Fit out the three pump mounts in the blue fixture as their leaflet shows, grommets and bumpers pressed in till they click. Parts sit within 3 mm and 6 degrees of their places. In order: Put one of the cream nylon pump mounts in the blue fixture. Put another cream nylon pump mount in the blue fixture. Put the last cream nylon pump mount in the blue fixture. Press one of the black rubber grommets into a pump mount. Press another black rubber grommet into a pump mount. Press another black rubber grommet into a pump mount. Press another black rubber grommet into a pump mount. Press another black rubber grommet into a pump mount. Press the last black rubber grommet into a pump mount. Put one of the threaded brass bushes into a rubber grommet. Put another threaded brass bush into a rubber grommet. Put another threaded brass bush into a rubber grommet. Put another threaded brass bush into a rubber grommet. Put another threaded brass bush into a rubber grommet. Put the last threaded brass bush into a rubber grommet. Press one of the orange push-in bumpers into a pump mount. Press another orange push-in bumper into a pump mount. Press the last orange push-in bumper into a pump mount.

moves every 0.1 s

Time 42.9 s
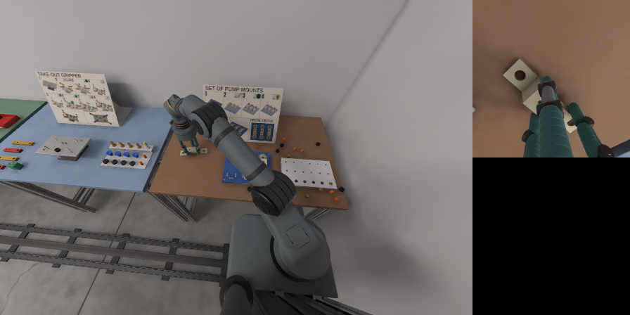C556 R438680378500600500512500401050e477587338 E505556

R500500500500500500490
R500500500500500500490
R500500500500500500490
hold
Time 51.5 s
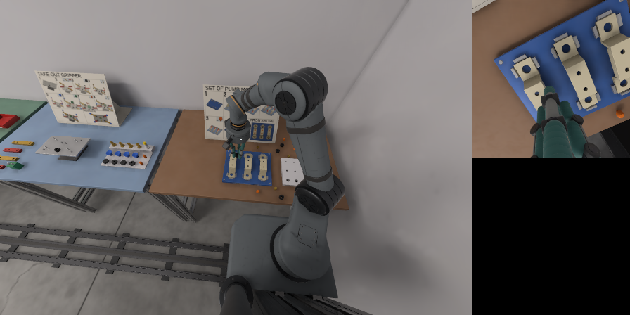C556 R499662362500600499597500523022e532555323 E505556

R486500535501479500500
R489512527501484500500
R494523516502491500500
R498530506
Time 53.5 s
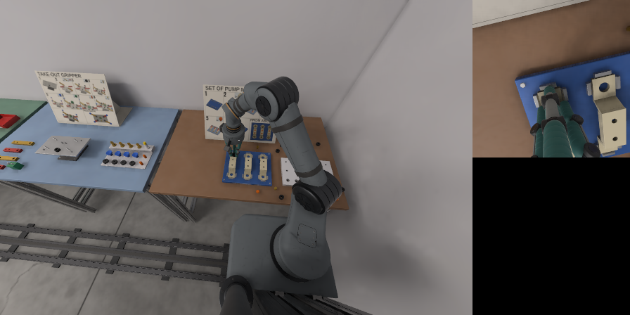C556 R495678371500600500591500542021e523566335 E505556

hold
hold
hold
hold
R500503500
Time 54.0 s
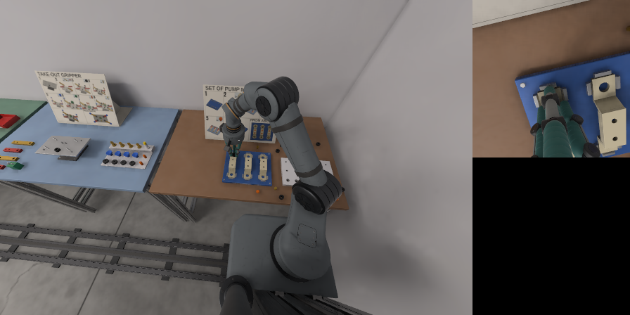C556 R495678371500600500591500542021e523566335 E505556

R500506500
R500509500
R500512500
hold
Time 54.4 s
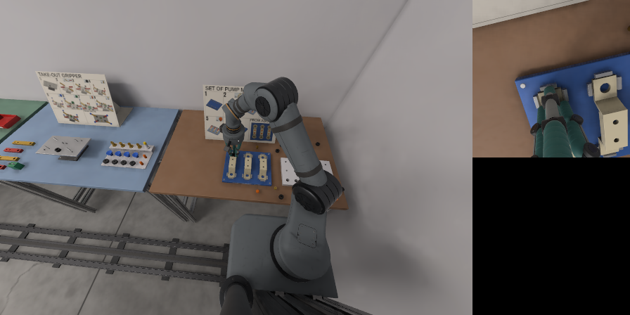C556 R495679372499600501591500542021e523567336 E505556

hold
R500508500
R500504500
R500500500
R500497500
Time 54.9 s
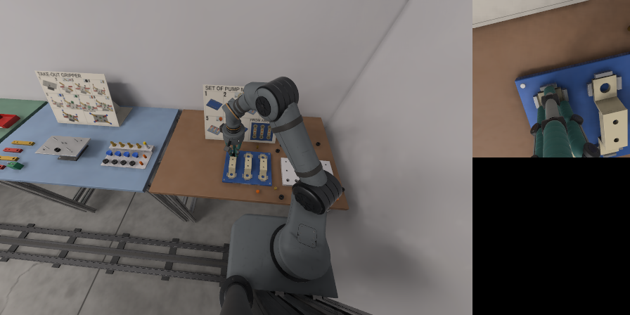C556 R495679371500600501591500542021e523566335 E505556

hold
R500498500
R500499500
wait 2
R500501500
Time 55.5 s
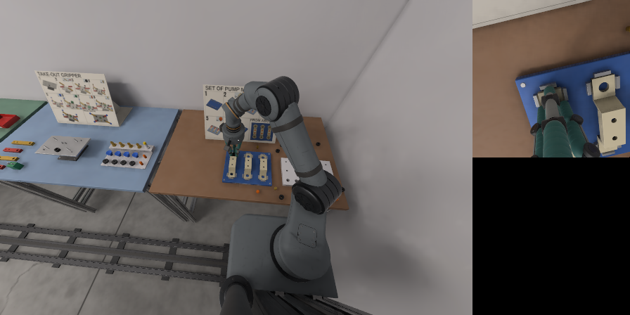C556 R495678371500600500591500542021e523566335 E505556

R500503500499500500510
R500503500499500500508
R500501500500500500500
hold
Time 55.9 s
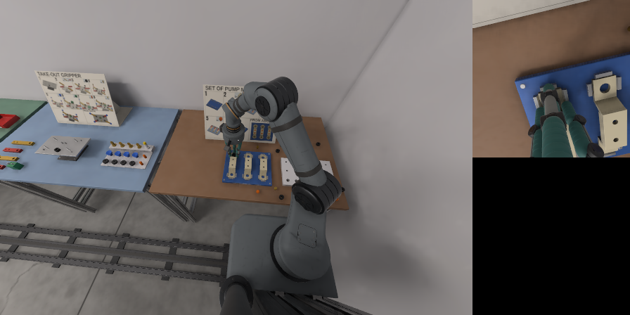C556 R495679371500600500591500542029e523567335 E505556

hold
hold
R501492500
R505484500500500500505
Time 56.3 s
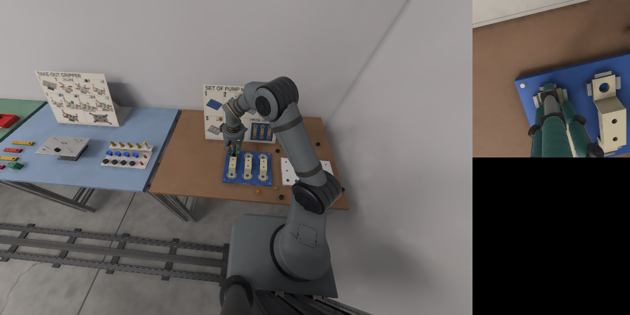C556 R496678371500600500591500542029e524566335 E505556

R522486504
R542494508
R554499511
R557501510
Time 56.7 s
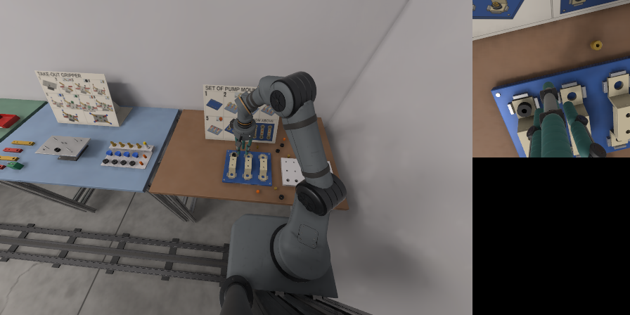C556 R510674374500600500591500542034e534562334 E505556

R556502510
R556502510
R557502510
R556502510
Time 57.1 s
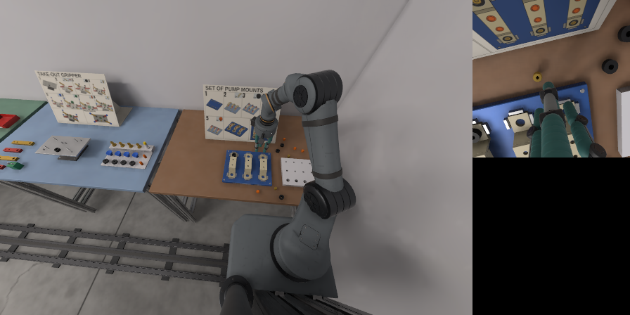C556 R532674378499600500591501542034e549562336 E505556

R555502510
R551502510
R537505507
R522508504e514508502
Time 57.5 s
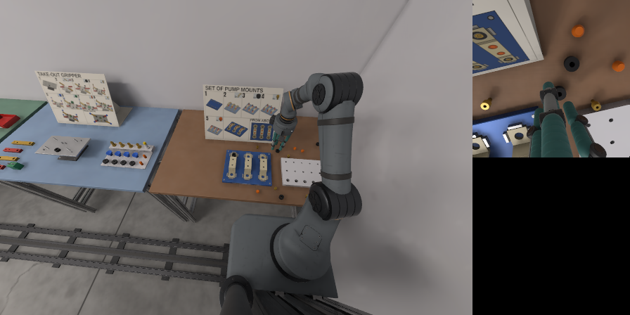C556 R555676382499600500591501542034e561563337 E505556

R509506502
hold
hold
hold
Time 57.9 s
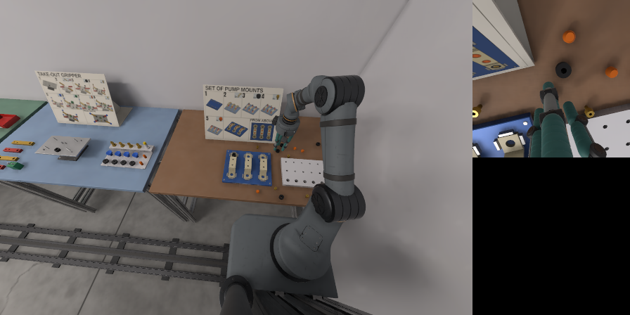C556 R558677382500600500591501542034e563565337 E505556

hold
R499504497
R498509495
R498511496
